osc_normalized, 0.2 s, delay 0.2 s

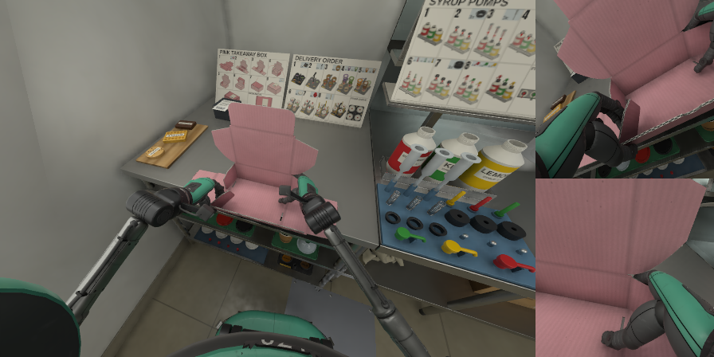R 512 -4 24, 37 48 -80, 92 -30 24, 77, tips 23 4 125, 22 98 125, 4 94 125, -12 91 122, -28 92 108. L 419 215 50, 20 -13 -97, -97 12 -21, 30, tips 14 -22 125, 24 -67 126, 6 -65 125, -9 -40 66, -21 -40 59. Base. Head 7 42. Camera 117 17 507, 67 9 -73, 12 -99 -1

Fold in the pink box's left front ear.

[0.000, 0.000, 0.000, 0.000, 0.000, 0.000, -0.69, 0.000, 0.000, 0.000, 0.000, 0.000, 0.000, 0.000, 0.000, 0.000, 0.000, 0.000, 0.000, 0.000, 0.000, 0.000, -0.007, -0.023, 0.003, 0.014, 0.016, 0.005, 0.81, -0.003, -0.023, -0.002, -0.001, 0.006, 0.000, 0.000, 0.010, -0.001, 0.006, 0.000, -0.012, 0.004, 0.000, -0.017, 0.000, 0.000, 0.000, 0.000, 0.000]
